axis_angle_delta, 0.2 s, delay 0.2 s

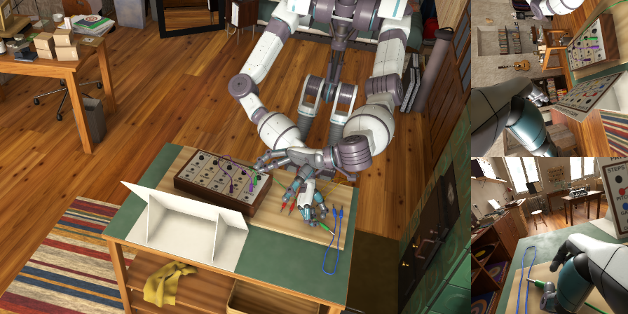R 775 166 836, 22 64 -74, 95 -32 0, 12, tips 24 35 133, 26 80 135, 9 54 93. L 993 13 1183, 66 -53 -53, 63 78 0, 119, tips 21 14 152, 30 -130 154, 6 -130 154. Base. Camera 1869 211 2044, -71 -26 -66, -38 92 4

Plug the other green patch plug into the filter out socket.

right position: -0.1 0.7 -0.6; rotation: 0.01 0.02 -1.00 3.6; gripper: 1.2; thumb: 0.0 0.1 -0.1; index: 0.0 0.1 0.0; middle: 0.0 0.0 -0.1
left position: 0.0 0.0 0.0; thumb: 0.0 0.0 0.0; index: 0.0 0.0 0.0; middle: 0.0 0.0 0.0
base: 0.0 0.0 0.0
